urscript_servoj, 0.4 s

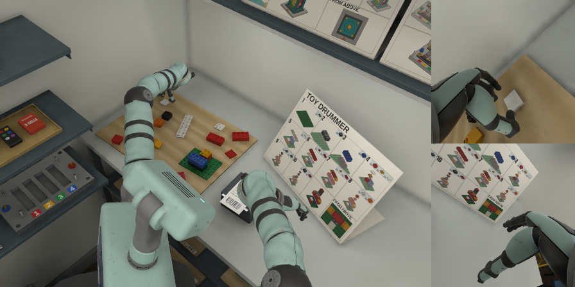R joints 144 32 -95 101 -114 89 -107, 461 86 186, 0 0 -100, 100 0 0, 81, tips 13 -10 103, 18 89 104, 3 90 105. L joints 47 113 -80 57 -106 81 -106, 227 830 31, 0 -1 -100, 68 -73 1, 28, tips 13 -11 91, 13 -67 91, 5 -37 62. Torso joints 160. Base. Camera 134 -476 1140, 16 67 -73, 98 -22 1
servoj([2.5181, 0.5630, -1.6558, 1.7602, -1.9852, 1.5490, -1.8701]) # right
rq_move(0) # right
set_thumb([0.013, -0.010, 0.103]) # right
set_index([0.018, 0.089, 0.104]) # right
set_middle([0.003, 0.090, 0.105]) # right
servoj([0.8241, 1.9639, -1.3974, 0.9908, -1.8561, 1.4188, -1.8524]) # left
rq_move(165) # left
set_thumb([0.013, -0.011, 0.091]) # left
set_index([0.013, -0.067, 0.091]) # left
set_middle([0.005, -0.037, 0.062]) # left
set_torso([0.160])
set_base([0.000, 0.000, 0.0000])

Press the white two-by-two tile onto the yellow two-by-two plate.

servoj([2.5181, 0.5623, -1.6560, 1.7593, -1.9844, 1.5496, -1.8712]) # right
servoj([0.8146, 1.9442, -1.4014, 0.9710, -1.8542, 1.4022, -1.8326]) # left
rq_move(166) # left
set_base([0.000, 0.000, 0.0004])
